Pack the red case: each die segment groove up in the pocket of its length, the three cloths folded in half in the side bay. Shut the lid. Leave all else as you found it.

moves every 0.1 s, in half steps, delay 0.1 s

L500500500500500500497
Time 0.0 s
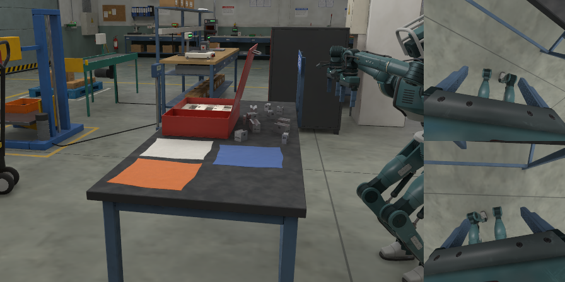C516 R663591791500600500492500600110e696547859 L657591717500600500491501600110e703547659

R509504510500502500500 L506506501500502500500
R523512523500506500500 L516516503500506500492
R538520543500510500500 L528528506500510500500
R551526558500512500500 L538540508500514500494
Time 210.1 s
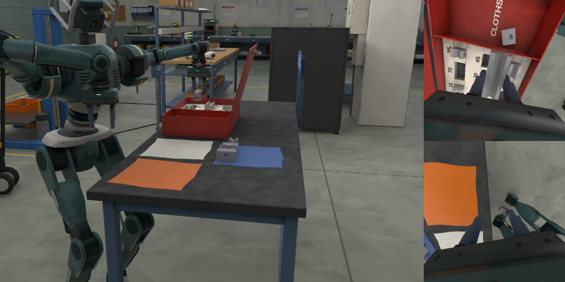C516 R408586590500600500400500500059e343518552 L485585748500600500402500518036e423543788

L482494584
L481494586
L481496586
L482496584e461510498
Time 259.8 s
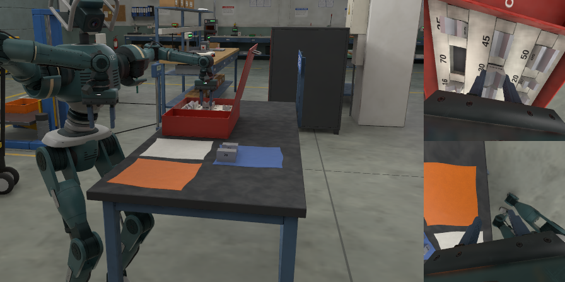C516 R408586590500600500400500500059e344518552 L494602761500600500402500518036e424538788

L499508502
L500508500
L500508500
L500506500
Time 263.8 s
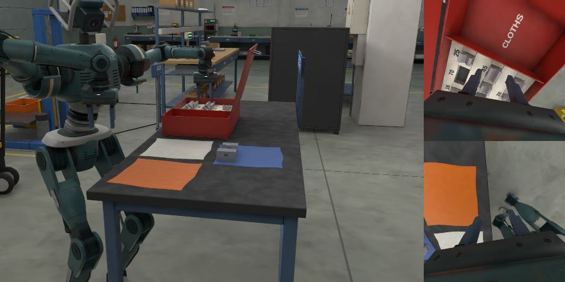C516 R408586590500600500400500500059e344518551 L493591738499600501400499495054e437538785

L495496399499472502500
L496496400499470502500
L496498400498470499503
L496500400498470499500
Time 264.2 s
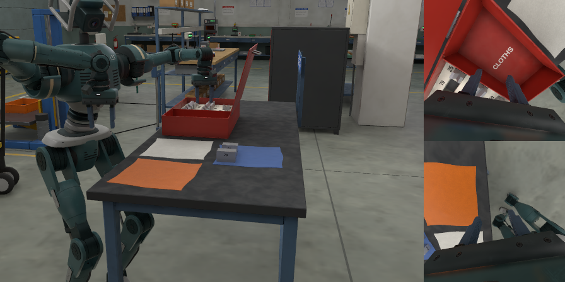C516 R408586590500600500400500500059e344518552 L492590716499600501404500474054e454541778

L496502402500468500500
L496504402500466500500
L495508404498466499500
L495508404498466499500
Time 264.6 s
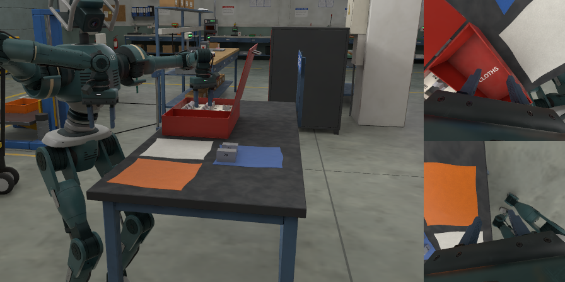C516 R408586590500600500400500500059e344518552 L491590692500600501413500450057e472547763

L496508406499464502500
L497508404499464502500e550514408
L495510404500464500500
L495508404498466499500
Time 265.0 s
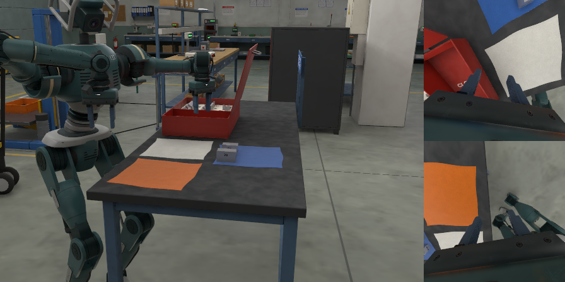C516 R408586590500600500400500500059e344518552 L490592675499600501427500432057e484552745

L496510406498466499500
L506512413498464499500
L519514419500466500500
L544520432500470500500
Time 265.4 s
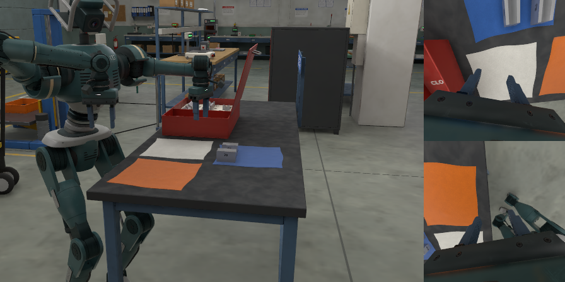C516 R408586590500600500400500500059e344518552 L490594652500600501450501414057e490555725

L568526445498472499500
L585532457498474499500
L588532465498478499500
L576528472498482499500
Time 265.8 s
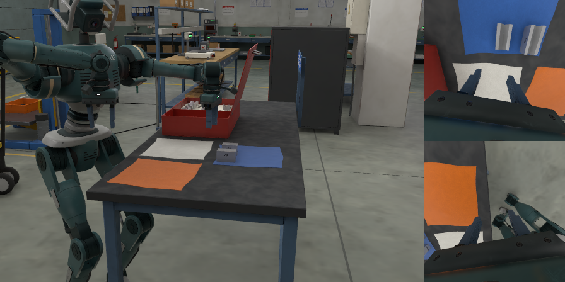C516 R408586590500600500400500500059e344518552 L503599639499600501469501405057e491557712

L562522479500486500500
L546516485500490500500
L531510490499492497500
L516504494
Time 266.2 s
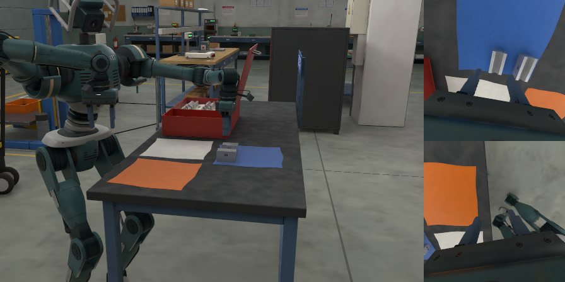C516 R408586590500600500400500500059e343518552 L516604634499600501480501402057e491558704

hold
L502500501
hold
hold
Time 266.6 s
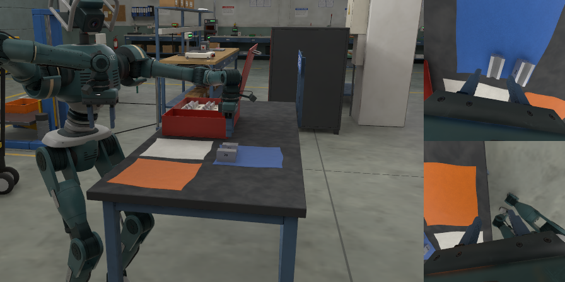C516 R408586590500600500400500500059e343518552 L518605633500600501482501402057e491558703

hold
L500512500e500500500
L500526500e499504502
L500542500e498514499
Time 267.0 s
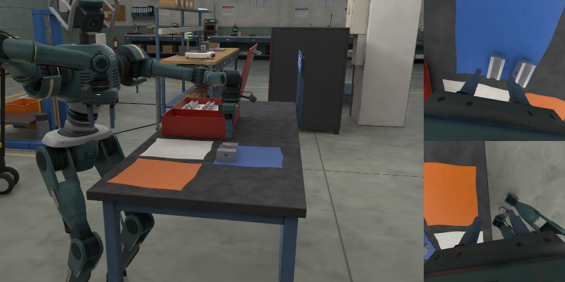C516 R408586590500600500400500500059e344518552 L518607633500600500482500402057e491558703

L501550498e496522498
L501546498500502500500e496518498
L501536498
L500528500
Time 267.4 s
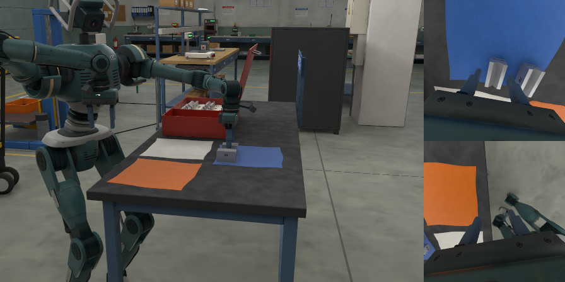C516 R408586590500600500400500500059e344518551 L518616633500600501481501402057e490561703

L500520500
L500510500
hold
hold
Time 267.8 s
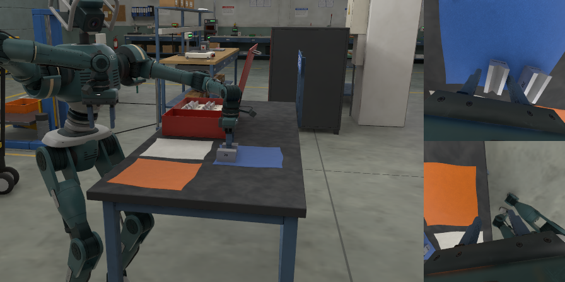C516 R408586590500600500400500500059e344518551 L518620633500600501481501402057e489563703

L498500499499500502460
L500500500499500502460
L500500500500500500460
L500500500500500500460
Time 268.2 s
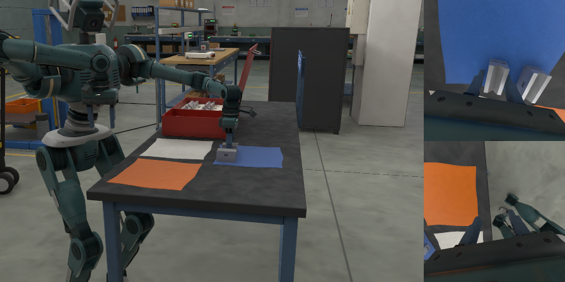C516 R408586590500600500400500500059e344518551 L518620633499600500481500402038e489563703

L500500500500500500464
hold
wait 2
L500484500
L497464501
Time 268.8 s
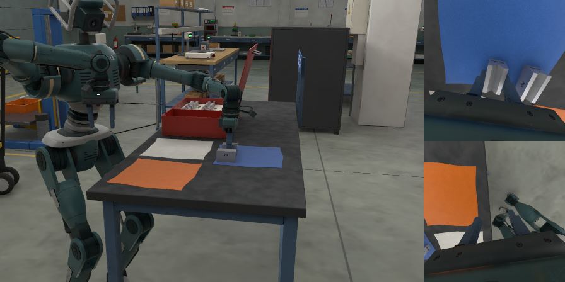C516 R408586590500600500400500500059e344518551 L518620633499600500481500402036e489563703

L496438500
L489420504
L481418513500504500500
L470430524500510500500
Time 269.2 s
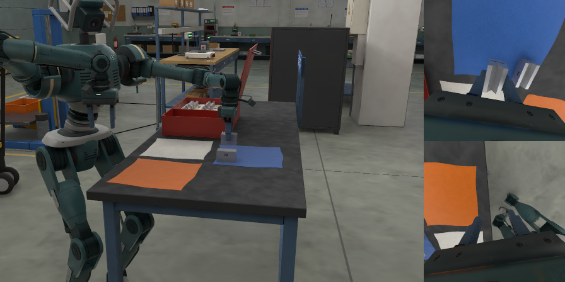C516 R408586590500600500400500500059e344518551 L517607634500600500481500402036e490559704

L459446534500516500500
L452458540500520500500e503482552
L447464544500520500500
L445466545500520500500
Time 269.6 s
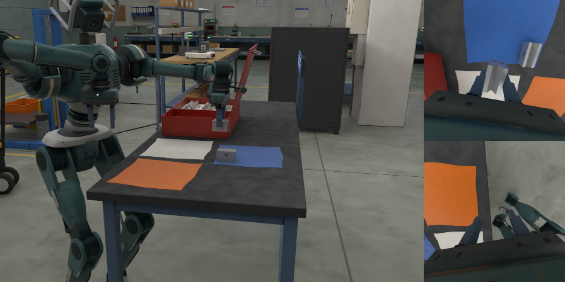C516 R408587590500600500400500500059e344518551 L508597641500600500469500405036e491555712

L445466545500522500500
L445466545500522500500
L445466545500520500500
L447468546500520500500
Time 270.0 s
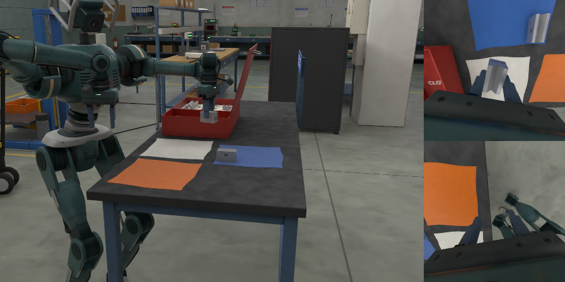C516 R408586590500600500400500500059e343518552 L496590651500600500455500411036e491554723

L452470553500522500500
L460472561500524500500
L474478567500526500500
L490486572502528501500
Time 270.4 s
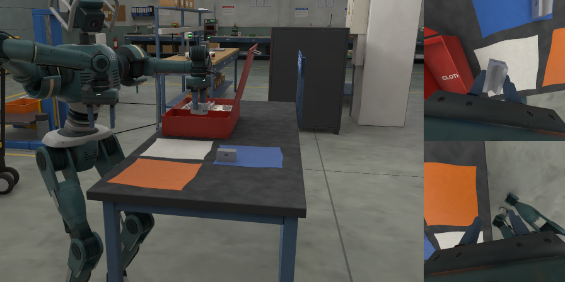C516 R408586590500600500400500500059e343518552 L487585663500600500441500419036e489552733

L504492574502528501500
L510496575500528500500
L514498576500528500500
L514496576500526500500
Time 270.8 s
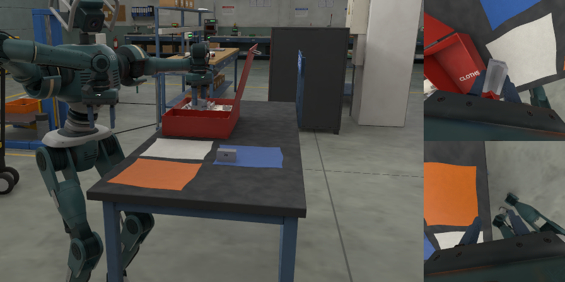C516 R408586590500600500400500500059e343518552 L487584679500600500425500433036e482550749

L514496576502526501500
L515496575500526500500
L513496574501526498500
L513496574501526498500
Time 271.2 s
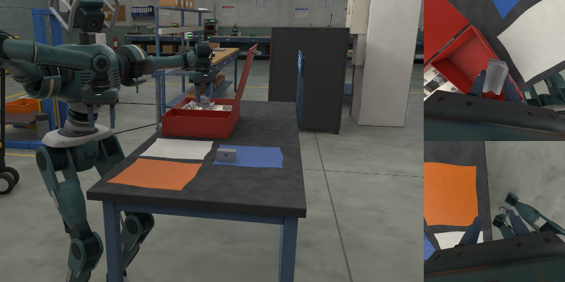C516 R408586590500600500400500500059e343518551 L491584695500600500414499449036e472546764

L513494574500526500500
L514496576502526501500
L514496576503528499500e442486542
L514496576501528498500e446492533
